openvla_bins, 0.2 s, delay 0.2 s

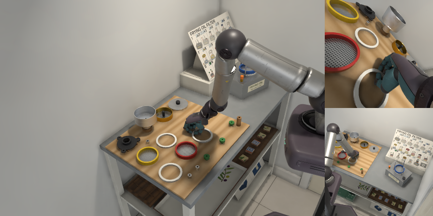R 153 129 1341, 8 80 59, -89 -20 40, 0, tips 18 36 106, 19 56 107, 6 43 72, -10 40 64, -21 39 57. Base. Camera 1769, -8 -81 -59

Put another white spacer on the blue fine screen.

127 121 122 128 128 128 0 128 128 128 128 128 128 128 128 127 128 128 127 128 128 128 128 128 128
